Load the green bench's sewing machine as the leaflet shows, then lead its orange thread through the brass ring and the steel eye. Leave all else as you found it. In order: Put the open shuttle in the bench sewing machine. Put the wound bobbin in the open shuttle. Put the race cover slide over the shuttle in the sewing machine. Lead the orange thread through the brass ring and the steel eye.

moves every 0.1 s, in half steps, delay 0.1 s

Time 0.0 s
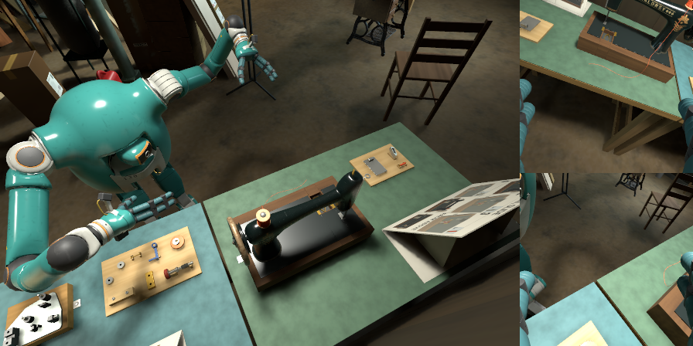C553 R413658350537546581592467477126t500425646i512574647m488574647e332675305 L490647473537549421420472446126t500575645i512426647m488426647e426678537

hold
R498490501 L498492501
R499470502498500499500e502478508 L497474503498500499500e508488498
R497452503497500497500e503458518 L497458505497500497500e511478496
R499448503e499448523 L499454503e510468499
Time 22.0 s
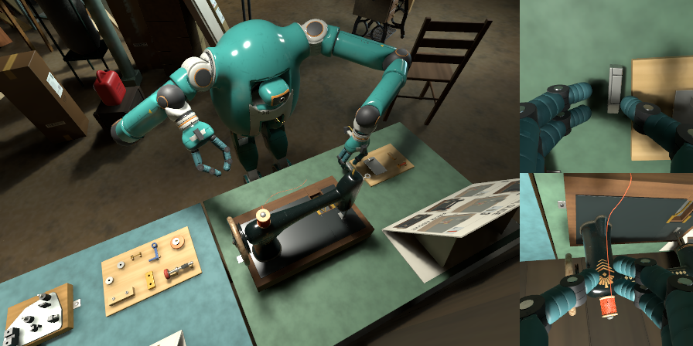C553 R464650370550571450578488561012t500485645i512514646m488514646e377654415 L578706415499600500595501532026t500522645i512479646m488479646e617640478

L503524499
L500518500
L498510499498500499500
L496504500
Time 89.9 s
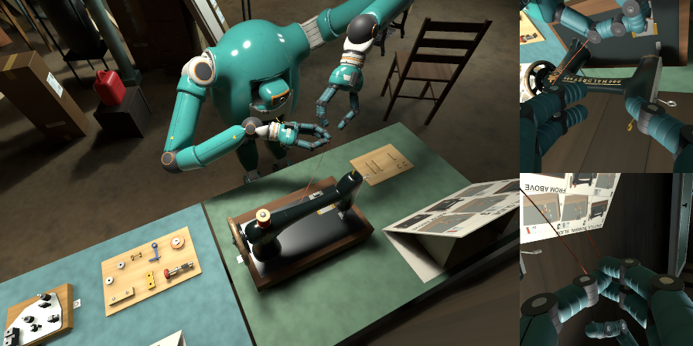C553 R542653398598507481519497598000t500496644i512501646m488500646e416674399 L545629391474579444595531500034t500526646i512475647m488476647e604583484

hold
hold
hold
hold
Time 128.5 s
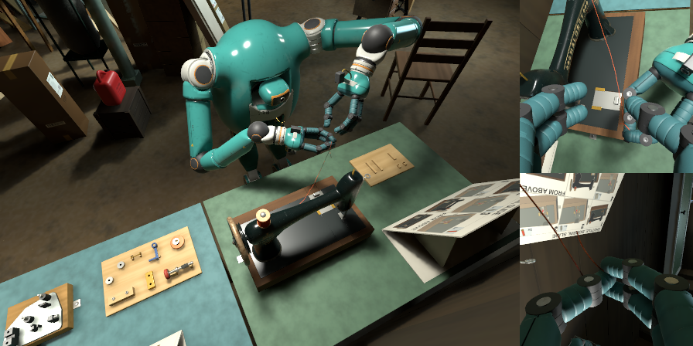C553 R547657398598507481519503598000t500500643i512503645m488504645e432699417 L546633392460577450448527581034t500526646i512475646m488475647e614611477

hold
hold
hold
hold
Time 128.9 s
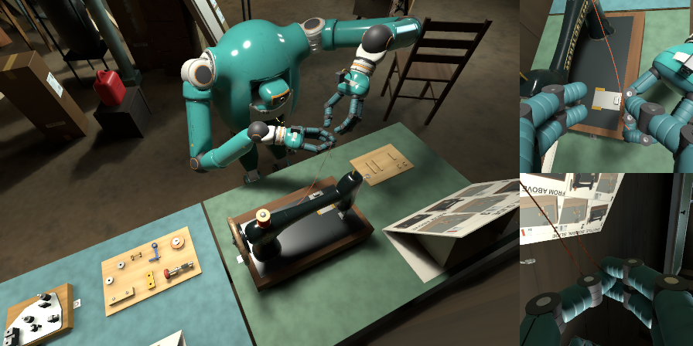C553 R547657398598507481519503598000t500500643i512503645m488504645e432699417 L546633392460577450448527581034t500526646i512475646m488475647e614611477

hold
hold
L502498501t500492500i500507500m500508500
L504496505t500499500i500501500m500501500
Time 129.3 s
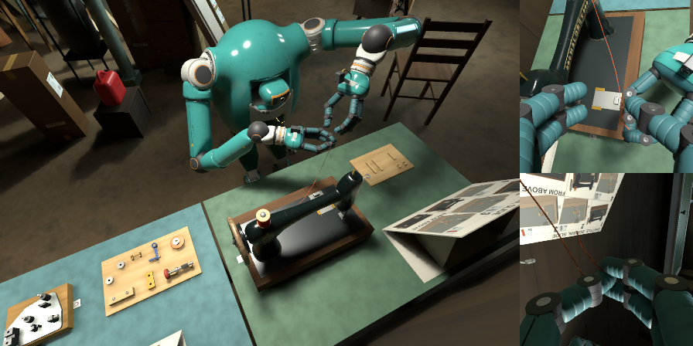C553 R547657398598507481519503598000t500500643i512503645m488504645e432699417 L546633392460577450448527581034t500526646i512475646m488475647e614611477

R492494495503500499500 L507492507t500495499i500504499m500504499
R484486488512500500500e496496495 L508490510t500495500i500505500m500506500
R481482485531502501500 L510488511t500495500i500504500m500505500
R481482485548504503500 L511486509t500496500i500504500m500504500
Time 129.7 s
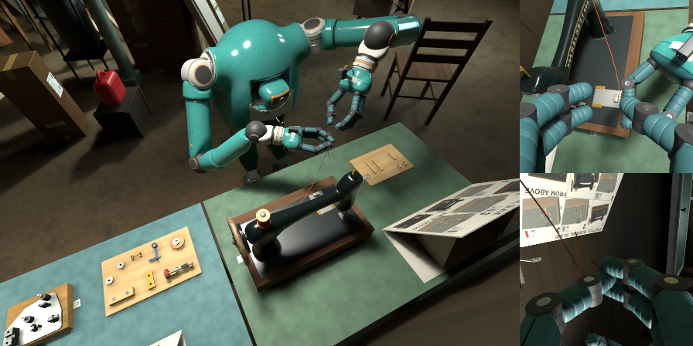C553 R545655396598508481519496598000t500500643i512503645m488504645e431698416 L547631393460577450448527581021t500519645i512481646m488482647e615611478

R483484486556506502500 L514486504498500499500t500497500i500504500m500503500e502488511
R485486486557508503500 L516486501t500498500i500501500m500502500
R487488487557510503500 L518490497499502497500t500495498i500503499m500504498
R489488488556512502500e537496498 L518490490498502496500t500499500i500500501m500501500
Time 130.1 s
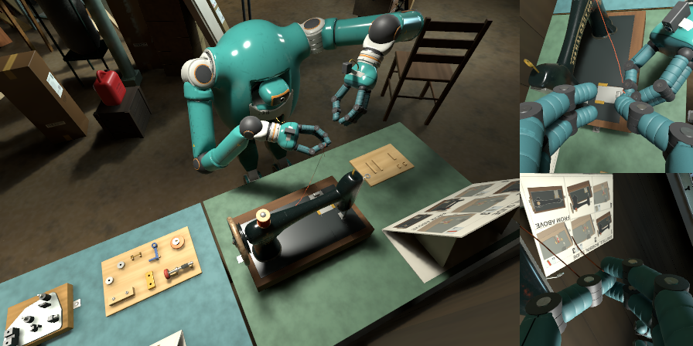C553 R541652393597518482524457587000t500500643i512503645m488504645e436697415 L551629394460576449449528581014t500516645i512484646m488485647e615609481

R489490488556512502500e539496499 L518492483496502495500t500497499i500502499m500503499
R491488487556512502500 L516494479496504495500t500495499i500504499m500504499
R491490487556514502500 L515496476497504493500t500501500i500501500m500499500
R491490487556516502500 L515496476497504493500t500498500i500502500m500501500
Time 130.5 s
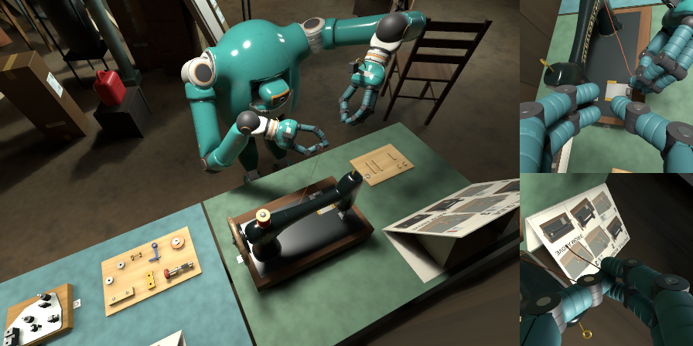C553 R539649390595527483532426559000t500500643i512503645m488504645e444696414 L554627391462577448452531582007t500511644i512487645m488488645e615609480

R493490488556516502500 L515496476497504493500t500504501i500499501m500498501
R493490488556518502500e538486493 L515496476499504494500t500503501
R493492488554518501500e538488496 L515496476499504494500t500503501
R494492487553520503500e535486494 L515498476497504493500
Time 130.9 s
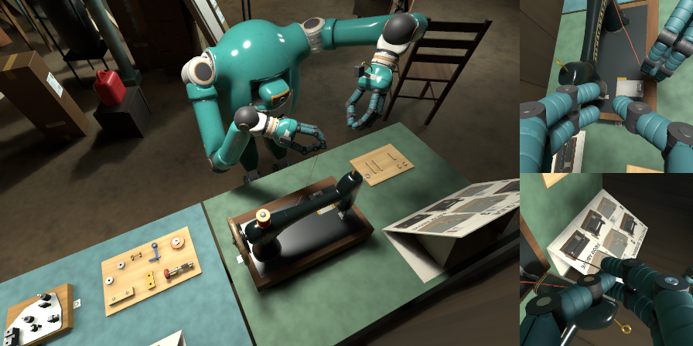C553 R537648387592535484538409518000t500500643i512503645m488504645e451693412 L558626385464578449456534583011t500514645i512486646m488487646e613609476

R494492487553520503500e535482494 L515498476499504494500
R494490487553520503500 L515494476499504494500
R496494488554522501500 L515496476500504493500
R496494488553524503500e502478478 L515498476500506493500
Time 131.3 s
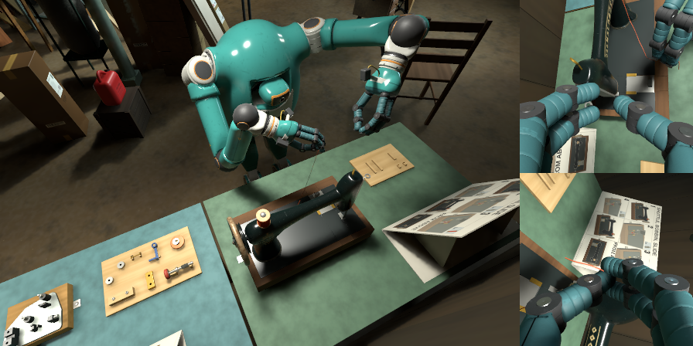C553 R535646384589543486539411475000t500500643i512503645m488504645e459689411 L561625380465579449461537584012t500515645i512486646m488487646e611609473

R494492487553524503500e478472464 L515496476502506494500
R493490486551524502500e475470465 L513496475502506494500
R494492487551524502500e482472472 L513496475502506494500
R497494486553524503500e481472474 L512500477503504495500
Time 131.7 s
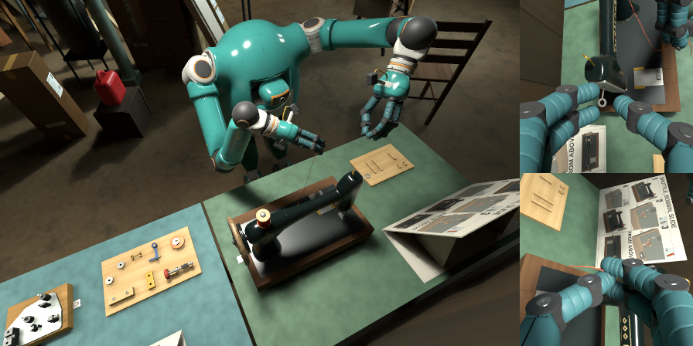C553 R534644381586549489532430436000t500500643i512503645m488504645e457684405 L565624375467581452467538587012t500515645i512486646m488487646e607608468

R497494486553526503500e480472473 L512498477503504495500
R495492485551526502500e480472475 L511500476503506495500
R494494487551526502500e479472477 L508504477502506497500
R494492487551526502500e487474480 L507502478502506497500
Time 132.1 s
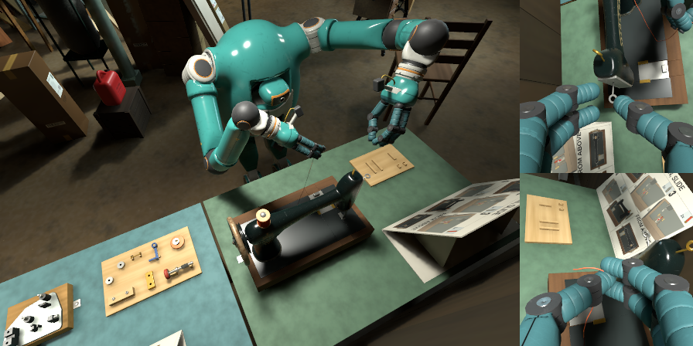C553 R533643378584554493517462409000t500500643i512503645m488504645e453678399 L567624370467584456472536589012t500515645i512486646m488487646e602607463

R494494484550528504500e486474481 L507506478505504496500
R494492484550528504500e495476485 L502508478505504496500
R494490484550528504500e494474487 L499506480502504497500
R497494486552526505500e490474486 L497512482504504498500
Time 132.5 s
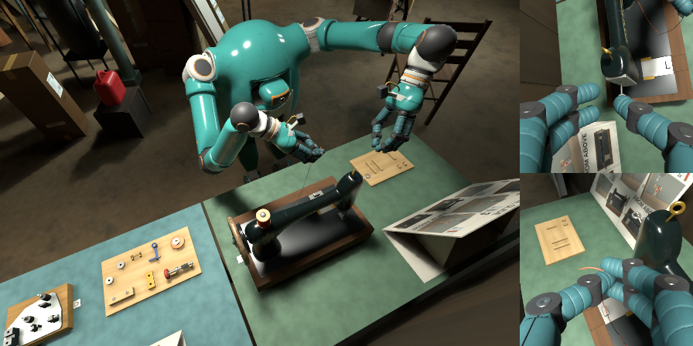C553 R532642375581558498497500400000t500500643i512503645m488504645e450672395 L568625365468586460476534591012t500515645i512486646m488487646e596606457

R495492485549528505500e494476487 L496510483503504499500
R495494482549528505500e490476486 L494512487503504499500
R497492482549528505500e493476488 L492514490504504498500
R497490482551528506500 L492510490502504497500
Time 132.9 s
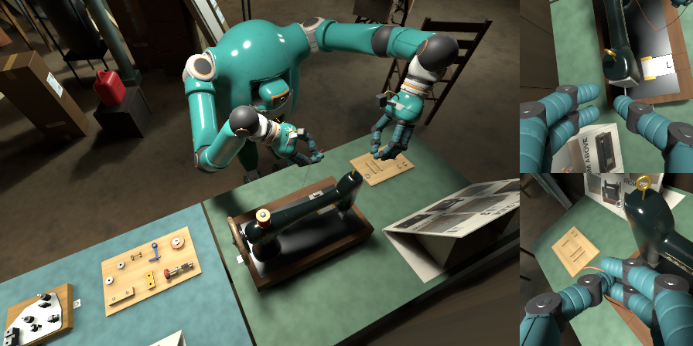C553 R531641371579561504476536410000t500500643i512503645m488504645e448667392 L567628362467587463480532593012t500515645i512486646m488487646e591606453

R500492481551528506500e501476491 L490512489
R504494479550528508500e493474488 L492514490503502499500
R505492477550528508500e504474491 L492514490503504499500
R511494476548528507500 L492512490
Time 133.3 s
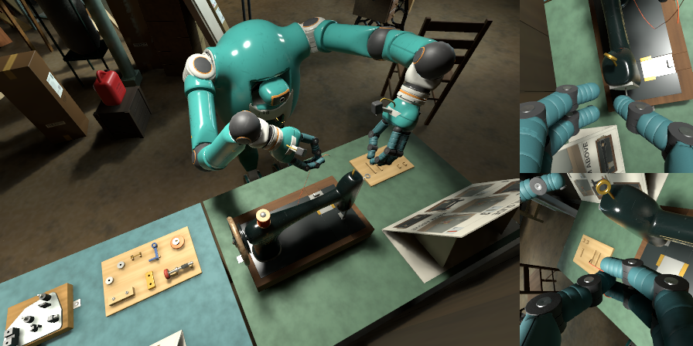C553 R531639367578562511457565437000t500500643i512503645m488504645e448661390 L565631360467588465482530594012t500515645i512486646m488487646e587607450

R521494475536522507500 L489512491501502498500
R527496477526516505500 L491512492
R525496480513508501500 L493508493
R519498486 L496506495
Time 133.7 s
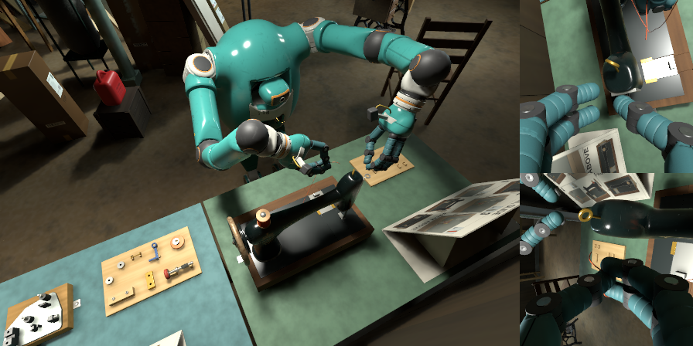C553 R536638362577562515447576463000t500500643i512503645m488504645e453656389 L563633358467588466484530594012t500515645i512486646m488487646e584607448

R510498492
hold
L500500500
hold
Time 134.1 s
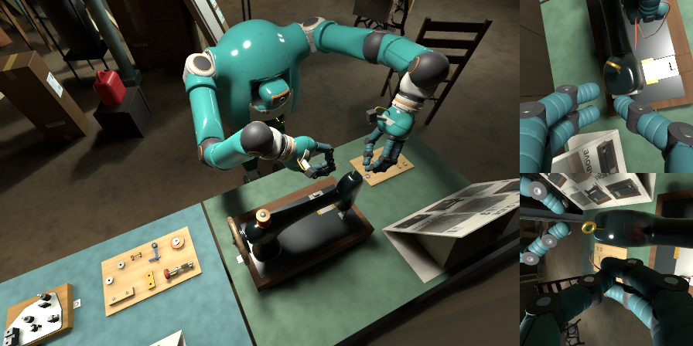C553 R538637360577562515447576463000t500500643i512503645m488504645e455654389 L563634358468588466484530594012t500515645i512486646m488487646e583608447

hold
hold
hold
hold
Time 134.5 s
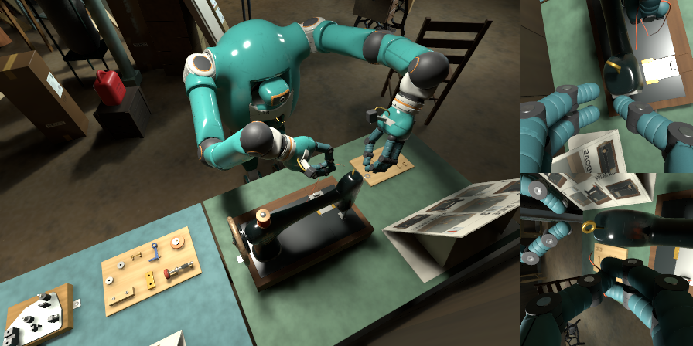C553 R538637360577562515447576463000t500500643i512503645m488504645e455654389 L563634358468588466484530594012t500515645i512486646m488487646e583608447

hold
hold
hold
hold
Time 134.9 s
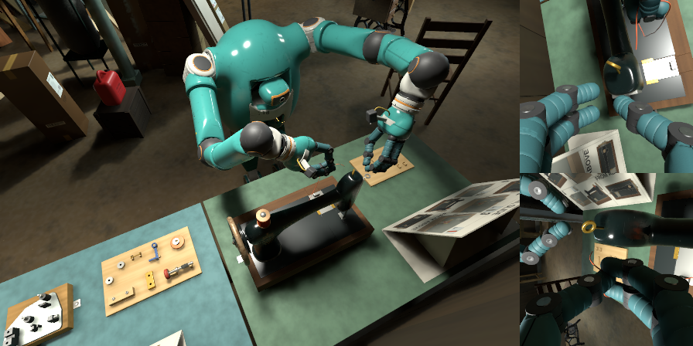C553 R538637360577562515447576463000t500500643i512503645m488504645e455654389 L563634358468588466484530594012t500515645i512486646m488487646e583608447

hold
hold
hold
hold
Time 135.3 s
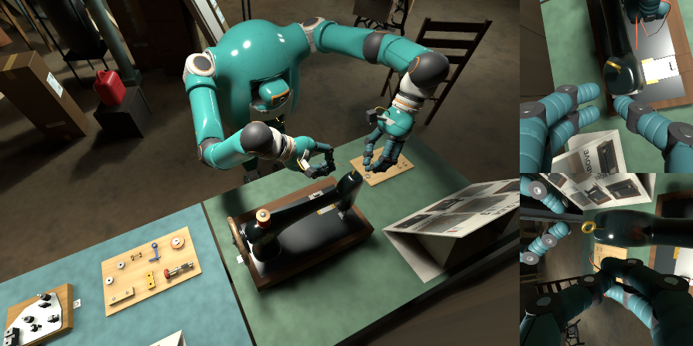C553 R538637360577562515447576463000t500500643i512503645m488504645e455654389 L563634358468588466484530594012t500515645i512486646m488487646e583608447

hold
hold
hold
hold
